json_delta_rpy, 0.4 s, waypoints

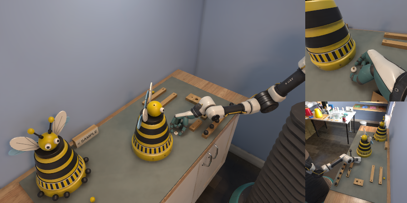R 589 -361 26, 51 43 -74, 65 -76 0, 18, tips 15 24 124, 15 70 125, 6 44 74, -10 40 66, -21 39 59. Base. Camera 975 398 928, -25 -73 -63, -95 32 -1

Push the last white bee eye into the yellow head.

{"arm": {"position": {"x": 1.7, "y": 2.1, "z": -1.8}, "rotation": {"roll": -0.1, "pitch": -0.1, "yaw": -0.1}, "grip": 0.13, "thumb": {"thumb_x": -0.4, "thumb_y": 4.2, "thumb_z": 0.0}, "index": {"index_x": 0.0, "index_y": -2.9, "index_z": 0.0}, "middle": {"middle_x": -0.1, "middle_y": 0.0, "middle_z": 0.2}, "ring": {"ring_x": -0.2, "ring_y": 0.1, "ring_z": -0.4}, "little": {"little_x": 0.0, "little_y": 0.0, "little_z": 0.3}}, "base": {"forward": -0.1, "left": -0.1, "turn_left": 0.0}}
